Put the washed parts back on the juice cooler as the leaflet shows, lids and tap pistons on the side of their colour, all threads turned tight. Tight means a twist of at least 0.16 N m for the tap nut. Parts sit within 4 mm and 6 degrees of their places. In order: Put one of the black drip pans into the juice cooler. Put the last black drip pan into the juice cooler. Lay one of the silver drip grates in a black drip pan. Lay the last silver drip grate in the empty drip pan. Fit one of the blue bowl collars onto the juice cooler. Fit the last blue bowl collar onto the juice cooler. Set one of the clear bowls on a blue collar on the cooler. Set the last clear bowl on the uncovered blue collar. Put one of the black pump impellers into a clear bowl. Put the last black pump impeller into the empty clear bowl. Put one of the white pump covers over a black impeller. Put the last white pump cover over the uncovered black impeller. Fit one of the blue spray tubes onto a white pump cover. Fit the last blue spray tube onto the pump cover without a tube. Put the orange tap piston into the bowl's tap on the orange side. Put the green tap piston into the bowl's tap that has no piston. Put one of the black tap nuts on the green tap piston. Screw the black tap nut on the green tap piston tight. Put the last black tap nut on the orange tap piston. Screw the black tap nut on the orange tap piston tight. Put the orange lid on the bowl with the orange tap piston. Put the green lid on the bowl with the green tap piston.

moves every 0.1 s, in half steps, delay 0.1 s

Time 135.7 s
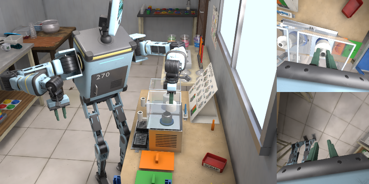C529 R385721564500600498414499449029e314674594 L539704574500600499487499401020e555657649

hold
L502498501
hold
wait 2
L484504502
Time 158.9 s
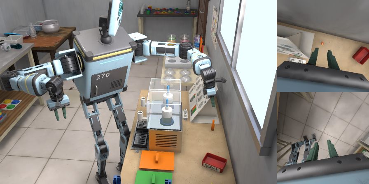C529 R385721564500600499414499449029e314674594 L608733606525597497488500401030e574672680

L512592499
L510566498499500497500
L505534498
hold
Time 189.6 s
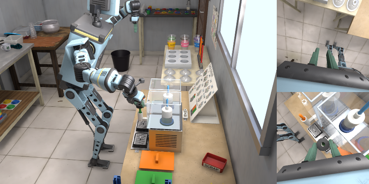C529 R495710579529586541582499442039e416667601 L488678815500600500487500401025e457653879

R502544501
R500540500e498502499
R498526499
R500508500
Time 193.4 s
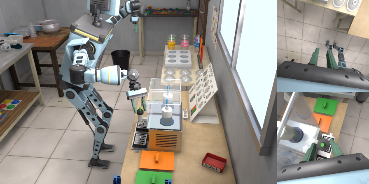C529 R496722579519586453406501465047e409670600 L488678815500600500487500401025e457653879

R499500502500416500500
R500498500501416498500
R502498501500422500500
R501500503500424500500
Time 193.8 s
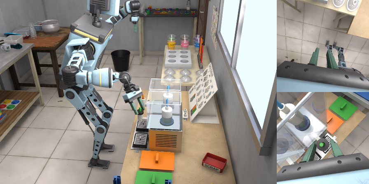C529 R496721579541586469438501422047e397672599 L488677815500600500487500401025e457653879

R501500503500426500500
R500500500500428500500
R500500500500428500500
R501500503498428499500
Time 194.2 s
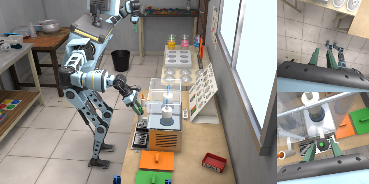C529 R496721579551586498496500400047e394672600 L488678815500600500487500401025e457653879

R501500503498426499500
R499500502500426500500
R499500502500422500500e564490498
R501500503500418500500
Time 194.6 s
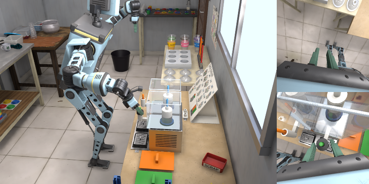C529 R496722579546586522543500410047e400671599 L488678815500600500487500401025e457653879

R501498503498424499486
R499502502498454499500
R500500500
hold
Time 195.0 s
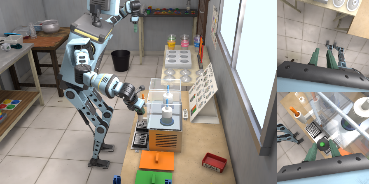C529 R496722580530586542581500442038e416670601 L488678815500600500487500401025e457653879

R500500500500510500500
R501502498500542500500
R499502497500572500500
R497502497500582500500
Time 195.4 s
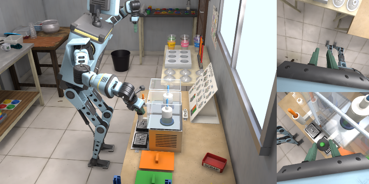C529 R496722580535586537573500432038e411670600 L488678815500600500487500401025e457653879

R499502497500578500500
R499502497500574500500
R499502497500574500500e460508502
R499502497500572500500
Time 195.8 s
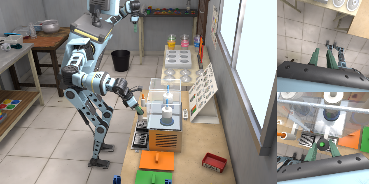C529 R496721579550586511522500403038e396671599 L488678815500600500487500401025e457653879

R501502498500570500500
R501502498500572500500
R500502500500572500500
R500502500500572500500
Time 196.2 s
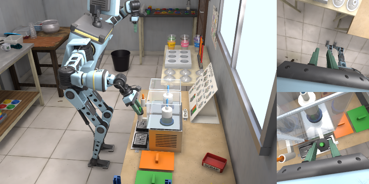C529 R496721579549586483468500405038e393672600 L488677815501600500487500401025e457653879

R501502498500576500500
R501502498502584501500
R501502498500590500510e570490500
R500502500500566500509
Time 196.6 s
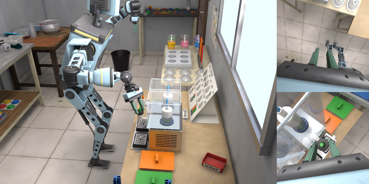C529 R496721579532586460421501439038e401672599 L488677815500600500487500401025e457653879

R500502500501528498500
hold
hold
R502498501500470500500
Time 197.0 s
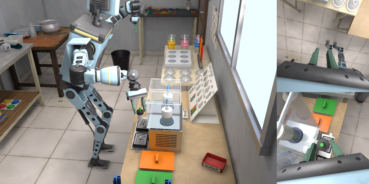C529 R496722578520586452406502465047e408671600 L488678815500600500487500401025e457653879

R504500502499432502500
R500500500500414500500
R500498500500418500500e445508502
R500500500500424500500
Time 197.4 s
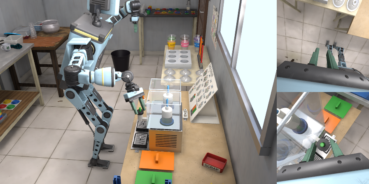C529 R496722579537586464428501430047e399671599 L488678815500600500487500401025e457653879

R501500503500426500500
R502496501500428500500
R500500500500428500500
R501502503500428500500
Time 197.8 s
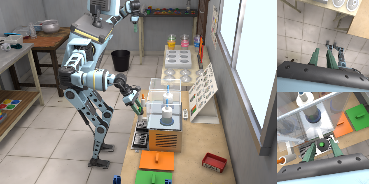C529 R496721579550586488477500403047e393672600 L488677815501600500487500401025e457653879

R501502503500428500500
R501500503500426500500
R499500502498426499500
R499500502498422499500e564494500
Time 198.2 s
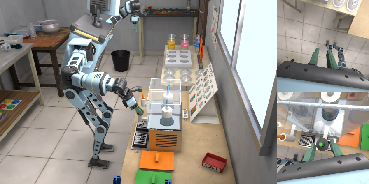C529 R496722579549586516531500405047e398672599 L488678815500600500487500401025e457653879

R499500502500416500500
R501498503500426500486
R499504502500460500500
R500500500
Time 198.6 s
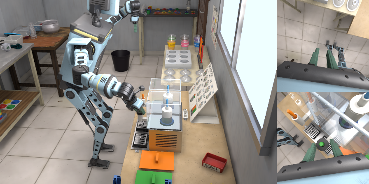C529 R496722580532586541579500438039e414672600 L488678815500600500487500401025e457653879

hold
R498500499497514501500
R501502498497548501500
R502502496498576499500
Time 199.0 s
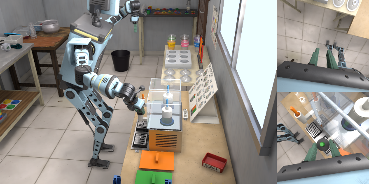C529 R496722580531586541579500439039e415672600 L488678815500600500487500401025e457653879

R499500497500582500500
R499500497500578500500
R499500497500574500500e449504502
R499500497500572500500
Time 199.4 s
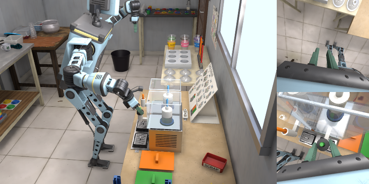C529 R496722579549586516533500406039e398671599 L488678815500600500487500401025e457653879

R499500497500572500500
R499500497500572500500
R501500498500572500500
R500500500500572500500
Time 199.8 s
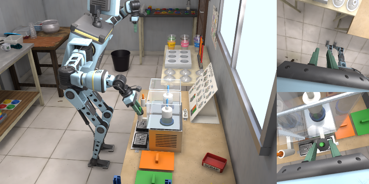C529 R496722579550586489478500402039e393672600 L488677815501600500487500401025e457653879

R500500500500572500500
R501500498500576500500
R501502498500586500500e558500497
R500502500500588500500e568492499
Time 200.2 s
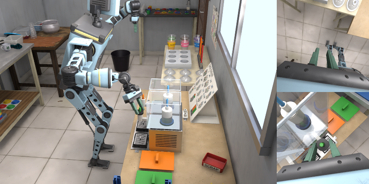C529 R496722579537586464430501429039e399672599 L488677815500600500487500401025e457653879

R500500500500558500500
R500500500500522500500
hold
hold
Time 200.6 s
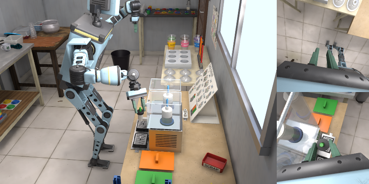C529 R496722579519586453407501464039e408671600 L488678815500600500487500401025e457653879

hold
R500500500500500500510
R500500500500500500508
R500500500500496500500
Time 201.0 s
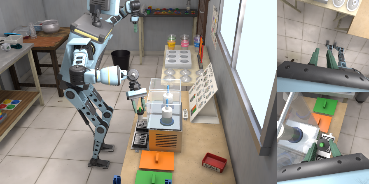C529 R496722579519586452407501464048e408671600 L488678815500600500487500401025e457653879

R502502501500464500500
R502502501500428500500
R500500500500414500500
R500498500500418500500
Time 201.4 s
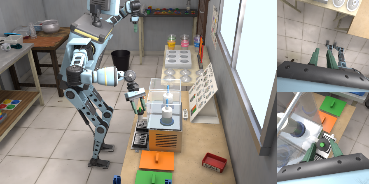C529 R496722579531586459420501440047e402671599 L488678815500600500487500401025e457653879

R502498501500426500500e462506503
R502500501500428500500
R501500503500428500500
R500498500500428500500
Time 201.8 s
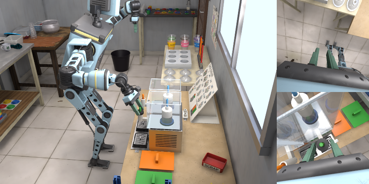C529 R496722579550586486473500404047e393672600 L488678815500600500487500401025e457654879

R499502502500428500500
R501502503500428500500
R501500503500426500500
R499500502500424500500
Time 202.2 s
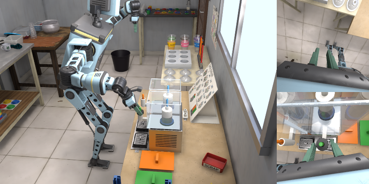C529 R496722579550586510520500402047e396672599 L488677815500600500487500401025e457654879

R499500502498420499500e568492499
R499500502498414499500
R501498503498432499486
R499504502500468500500
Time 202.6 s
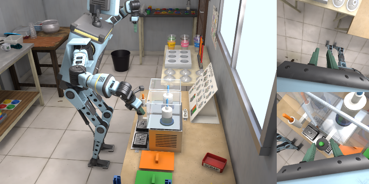C529 R496721580536586537573499431047e411671600 L488677815501600500487500401025e457653879

hold
hold
R500500500499520502500
R501500498499556502500
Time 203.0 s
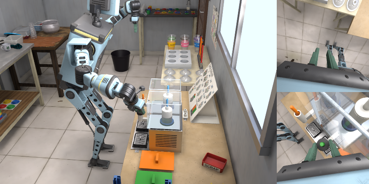C529 R496722580530586542582499442038e416672601 L488678815500600500487500401025e457653879

R499500497500580500500
R499500497501582498500
R499500497500576500500
R499500497500572500500
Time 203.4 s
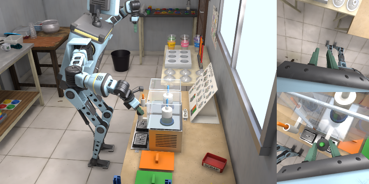C529 R496722580547586522543500410038e401671599 L488677815500600500487500401025e457653879

R501500498500572500500e466506502
R500500500500572500500
R500500500500572500500
R499500497500572500500
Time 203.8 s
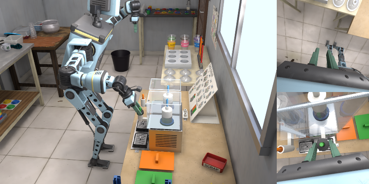C529 R496722579551586494490500401038e393672600 L488678815500600500487500401025e457654879

R501500498500572500500
R501500498500574500500
R499500497500578500500
R498500499500586500500e560494498
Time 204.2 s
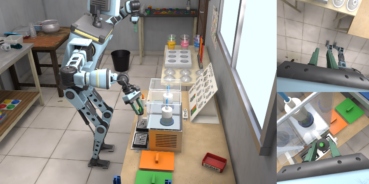C529 R496722579541586469439500421038e397672599 L488677815500600500487500401025e457654879

R500500500500584500510
R500500500500552500509
R497504501502518501500
hold
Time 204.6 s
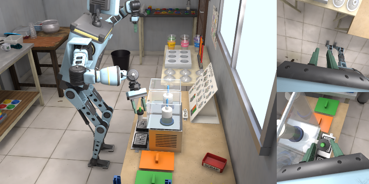C529 R496722579520586452407501464048e408672600 L488678816500600500487500401025e457653879

R500500500500490500500
R502502501500456500500
R502502501500422500500
R500498500500414500500
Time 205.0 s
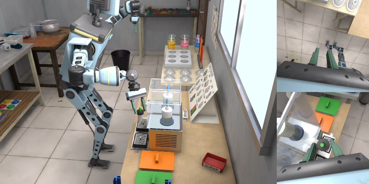C529 R496722579526586456412501452047e405672599 L488678815500600500487500401025e457653879

R500498500501420498500e451504502
R502500501500426500500
R502500501500426500500
R501496503500428500500
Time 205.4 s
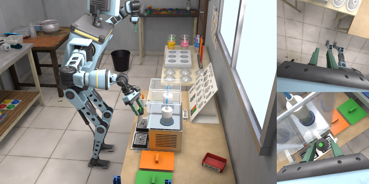C529 R496722579546586478456500410047e394672599 L488678815500600500487500401025e457654879

R497500501500428500500
R499500502500428500500
R501502503500428500500
R501502503498426499500
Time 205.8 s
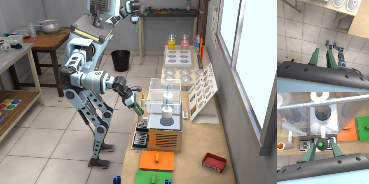C529 R496722579551586505510500400047e395672599 L488677815500600500487500401025e457654879

R499500502498424499500e555494498 Le498500499
R499500502500418500500
R502498501500414500486e593492508
R499506502500438500500
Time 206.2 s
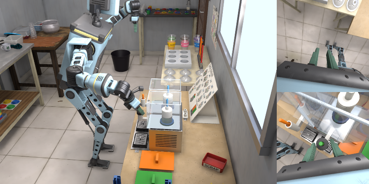C529 R496722579540586532563500422047e407671599 L488677815501600500487500401025e457653879

hold
R498496499498496499500
R498496499498500499494
R500498500498526499500
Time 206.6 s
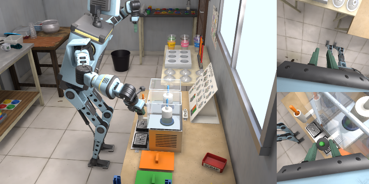C529 R496723580529586542582500443039e417671601 L488677815500600500487500401025e458654879

R503498499498562499500
R499498497499582497500
R499496497499582497500
R501496498499576497500
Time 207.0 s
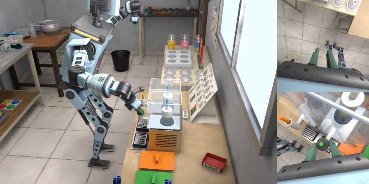C529 R496723580543586528554500416039e404672599 L488677815500600500487500401025e458654879

R501496498500574500500
R501498498500572500500
R501498498498572499500
R500498500498572499500
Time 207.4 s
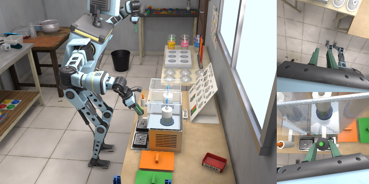C529 R496722579551586500500500400039e394672600 L488678815500600500487500401025e458654879

R498500499500572500500
R499500497500572500500
R499500497500574500500
R499500497500580500500
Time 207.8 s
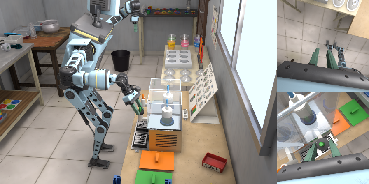C529 R496722579544586474448501414039e395672599 L488678815500600500487500401025e458654879

R499500497500590500500e564496498
R500498500500580500510
R500496500498544499508
hold
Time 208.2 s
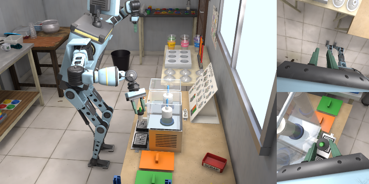C529 R496722579522586454408502460047e407671599 L488677815500600500487500401025e458654879

hold
R500502500502484501500
R502502501502448501500
R502500501500418500500
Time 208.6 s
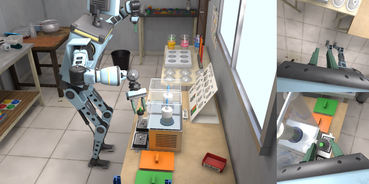C529 R496722579521586453408501461047e407671599 L488678815500600500487500401025e458654879

R500498500501414498500
R499500502501422498500
R501500503500426500500
R502500501498428499500
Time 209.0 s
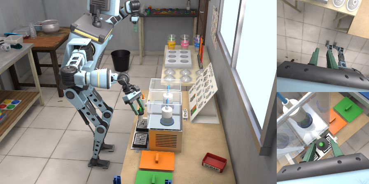C529 R496722579544586474447501415047e395672599 L488677815500600500487500401025e457654879

R500500500498428499500
R498500499500428500500
R501500503500428500500
R503500503500428500500
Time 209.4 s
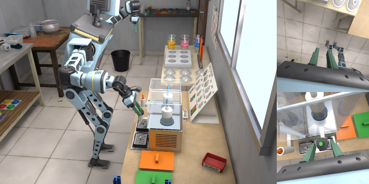C529 R496722579552586500499500400047e393672600 L488677815500600500487500401025e458654879

R501500503500426500500
R499500502498422499500
R499502502498418499500e576494501
R499500502498418499486
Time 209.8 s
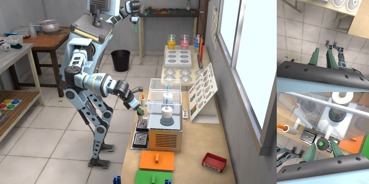C529 R496722579544586527552500415047e403672599 L488678815500600500487500401025e458654879

R500496500498446499500
R497502501499480502500
hold
R498502499500504500500
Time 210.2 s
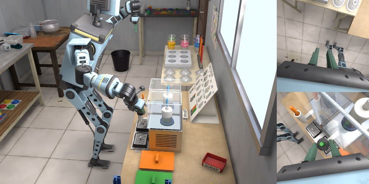C529 R496722580530586542582499442039e416671601 L488678815500600500487500401025e458654879

R500502500500534500494
R501502498499568502500
R499502497499582502500
R499502497500580500500
